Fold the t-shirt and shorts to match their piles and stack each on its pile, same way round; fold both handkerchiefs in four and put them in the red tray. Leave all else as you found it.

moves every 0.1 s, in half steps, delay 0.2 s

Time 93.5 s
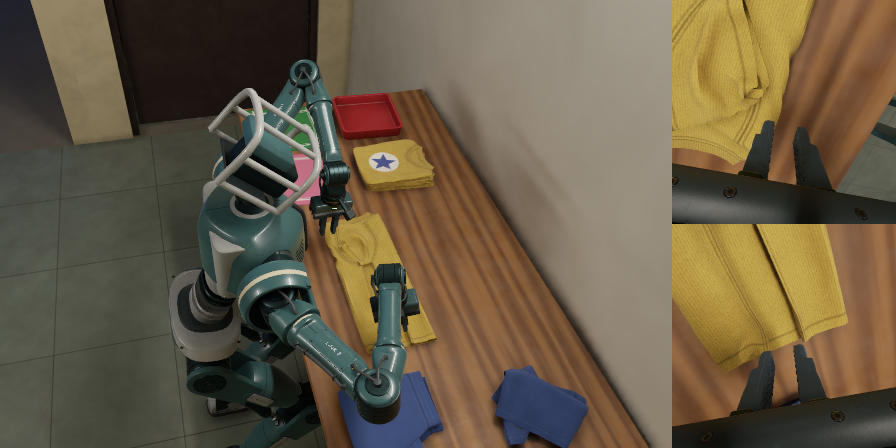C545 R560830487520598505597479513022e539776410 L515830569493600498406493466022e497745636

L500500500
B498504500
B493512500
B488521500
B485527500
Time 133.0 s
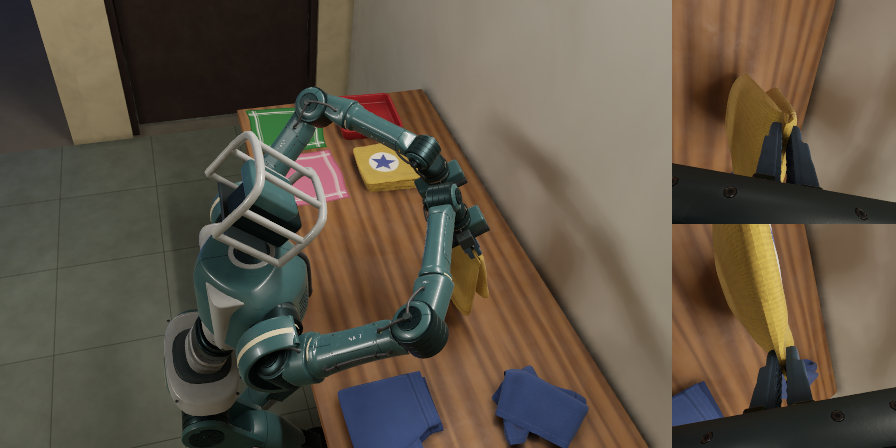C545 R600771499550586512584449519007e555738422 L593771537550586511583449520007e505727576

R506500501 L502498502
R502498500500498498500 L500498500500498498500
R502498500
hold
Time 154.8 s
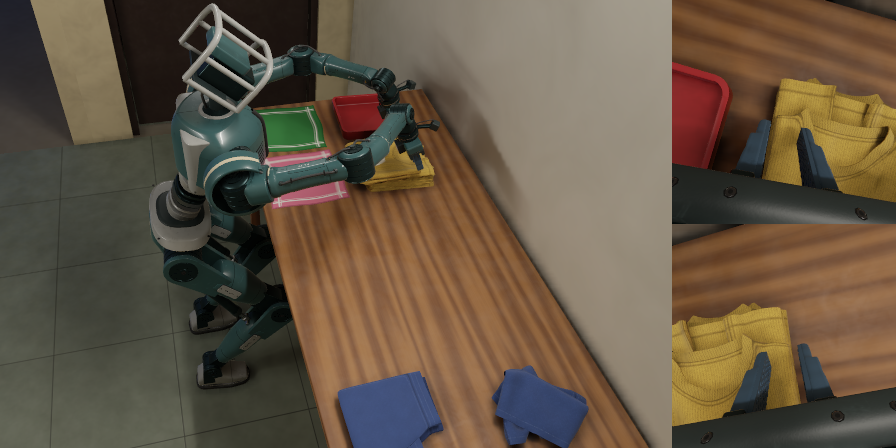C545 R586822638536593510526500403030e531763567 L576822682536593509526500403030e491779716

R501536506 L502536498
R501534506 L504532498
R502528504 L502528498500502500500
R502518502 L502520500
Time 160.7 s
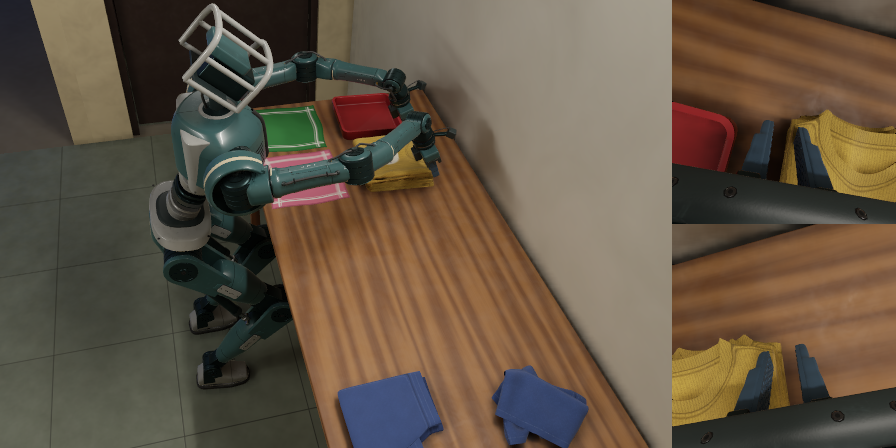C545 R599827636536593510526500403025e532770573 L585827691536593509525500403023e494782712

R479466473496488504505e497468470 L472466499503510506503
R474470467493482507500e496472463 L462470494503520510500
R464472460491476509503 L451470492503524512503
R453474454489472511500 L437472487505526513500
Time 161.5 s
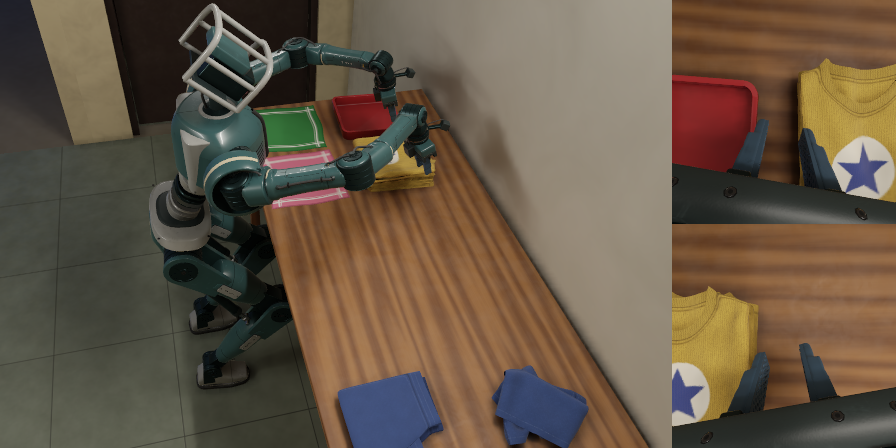C545 R586814622528596509547495412033e530759555 L568814690529596506503506400033e487775722

R432482438491478509500 L408484476503522512500
R438486445493480507500 L418486479503520510500
R447490452493484507500 L430488482503516508500
R464494466495490506500 L451492487501510506500
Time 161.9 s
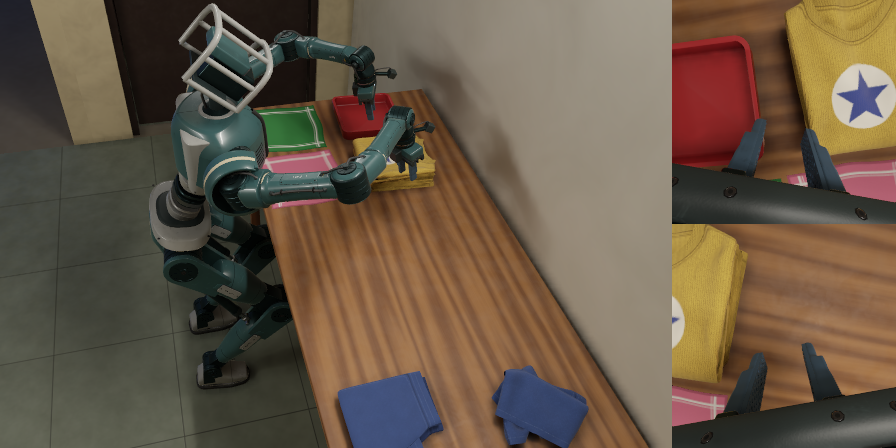C545 R572809609521598506562492422038e526756540 L548809685521598505484508402038e479773729

R478496479496494504503 L469496492499506506500
R489498491 L486500496
hold
L500500500500500500500
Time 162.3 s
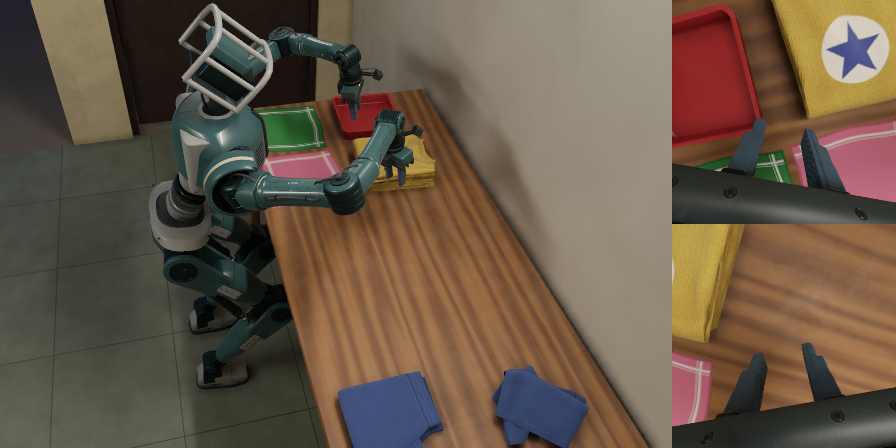C545 R563807602517598505569491428038e523756531 L537807682517598504475509404038e476772732

R502500500500500500503 L500500500
hold
hold
hold
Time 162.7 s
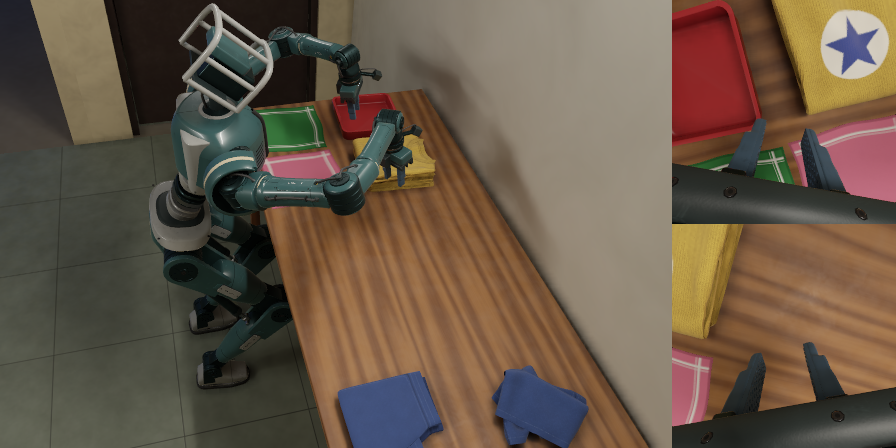C545 R563807601517598504570491429041e523756531 L536807682517598504475508404038e476772732

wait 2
B500498500
B500496500
R500500498 B500494500
B500491500
B500489500
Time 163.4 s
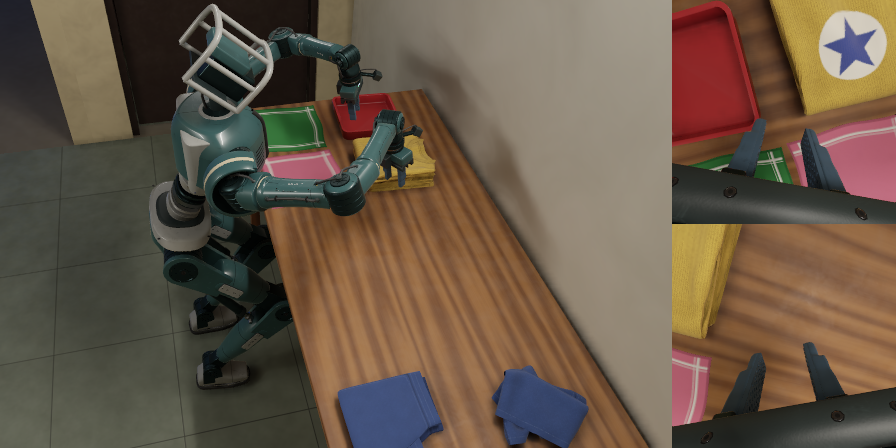C545 R563807600517598504570491429041e523756530 L537807681517598504475508404038e476772731

B500487500
B500485500
B500482500
B500480500
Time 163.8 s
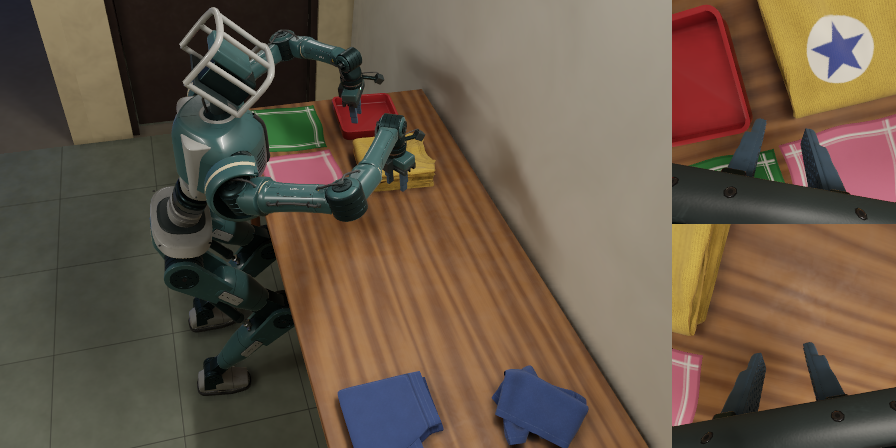C545 R565807596517598504570491429041e524756526 L538807676517598504475508404038e477772727

B500478500
B500477500
B500475500
B500473500
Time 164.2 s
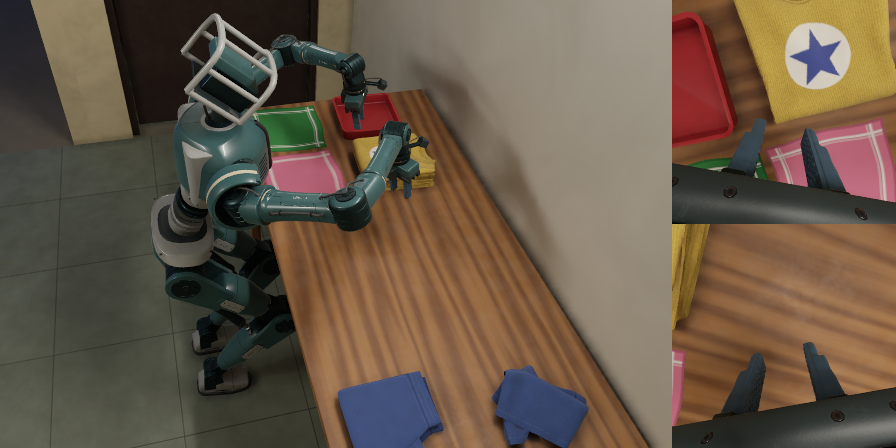C545 R567807587517598504570491429041e526756518 L540807668517598504475508404038e479772719

B501471500
B501470500
B500468500
B500466500
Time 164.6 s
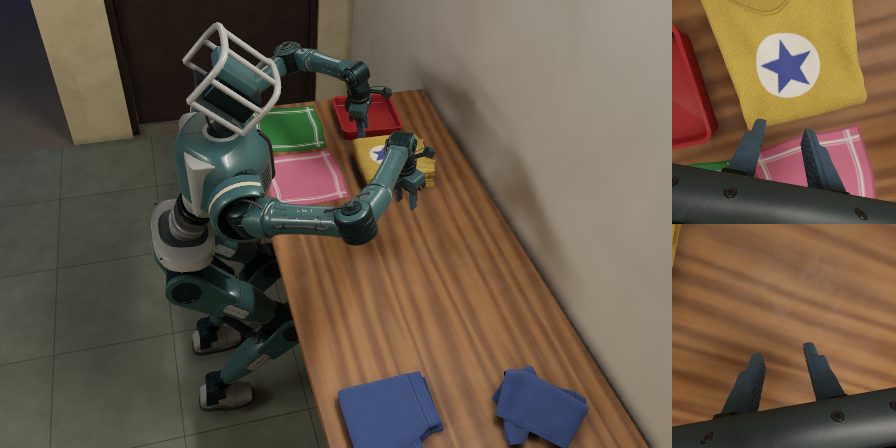C545 R570807576517598504570491429041e529756507 L543807657517598504475508404038e482772708

B500465499
B500464499
B500463500
B500462500
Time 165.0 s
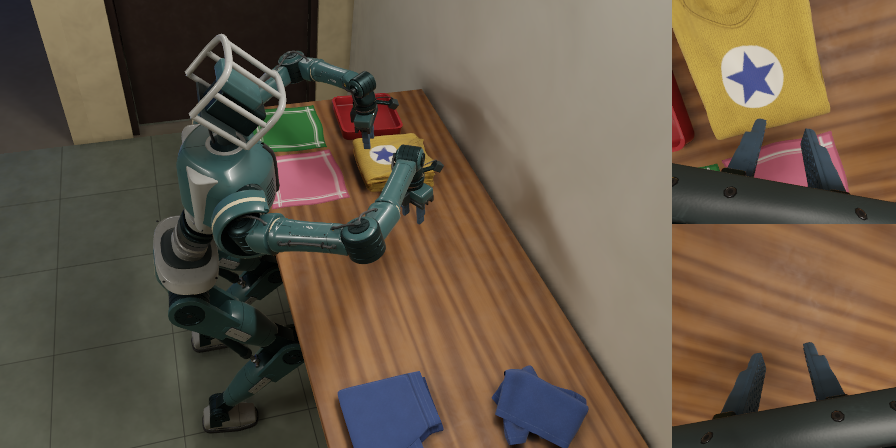C545 R574807562517598504569491429041e533756494 L547807643517598504474508404038e486772695

B500461500
B500461500
B501460500
B501459500
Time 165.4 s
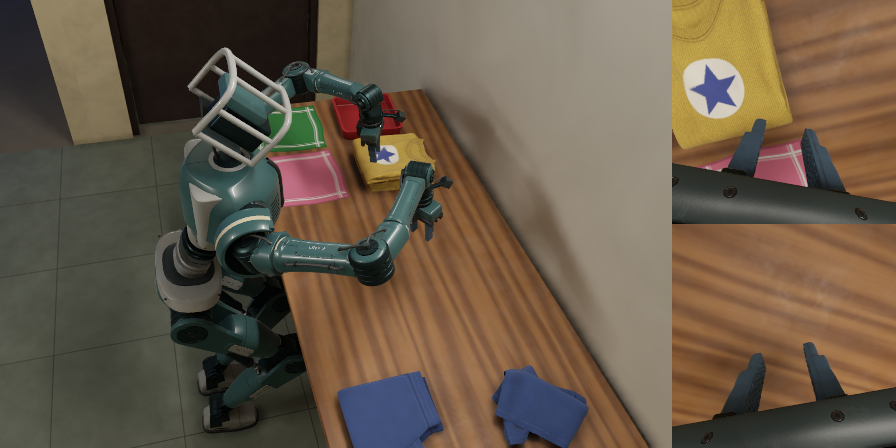C545 R578807544517598504569491429041e538756474 L552807625517598504475508404038e491772675

B500459500
B500459500
B500458500
B500458500
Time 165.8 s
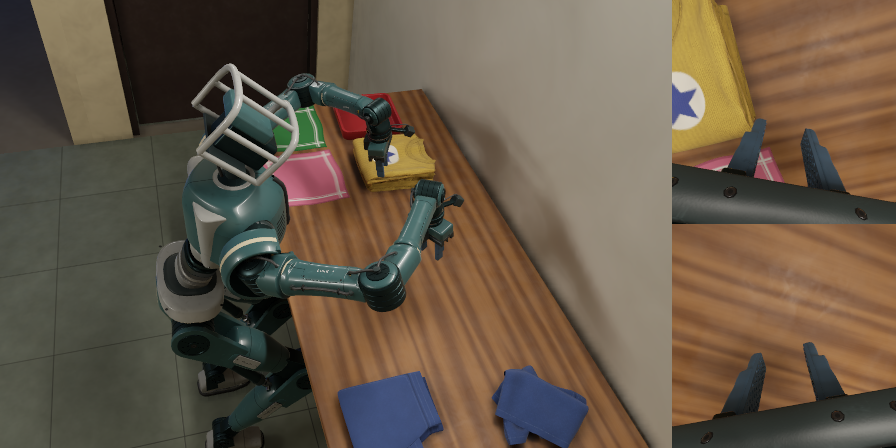C545 R582807529517598504569491429041e542756461 L556807610517598504474508404038e495772663

B500458500
B500459500
B500459500
B500460500
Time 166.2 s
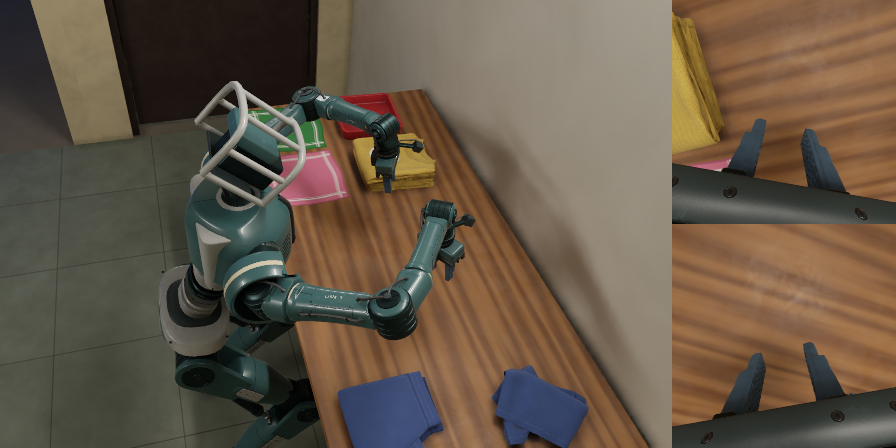C545 R587807512517598504569491429041e546756444 L560807593517598504474508404038e499772645

B500460500
B501460499
B501461499
B500463500
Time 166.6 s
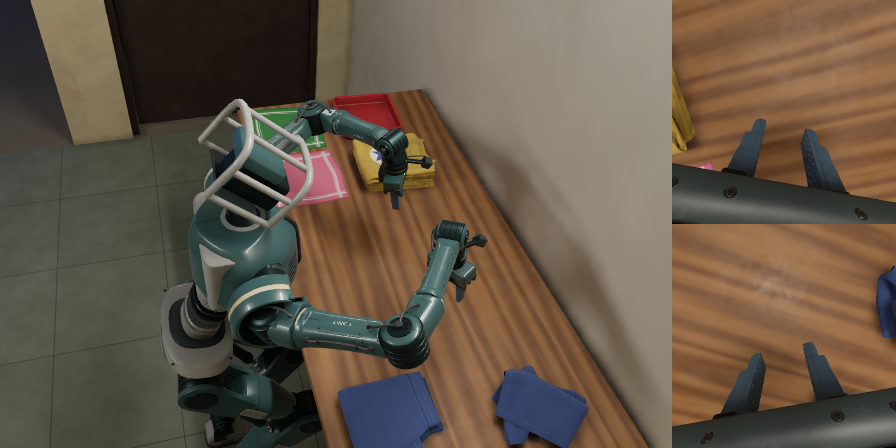C545 R591807496517598504569491429041e550756428 L565807577517598504474508404038e504772629

B500464500
B500465500
B500466500
B500467500
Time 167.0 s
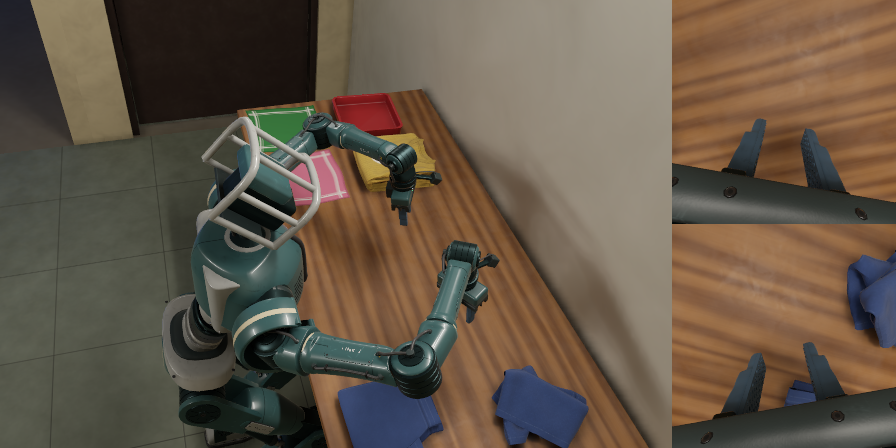C545 R596807479517598504569491429041e556756408 L570807560517598504474508404038e509772610

B500469500
B500470500
B500472500
B500474500
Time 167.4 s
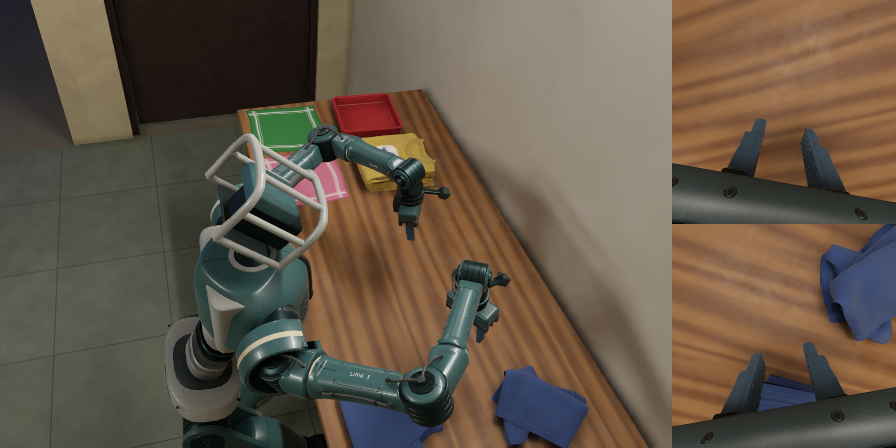C545 R599807467517598504569491429041e558756399 L573807548517598504474509404038e512772600

B500476500
B501477500
B501479500
B500481500
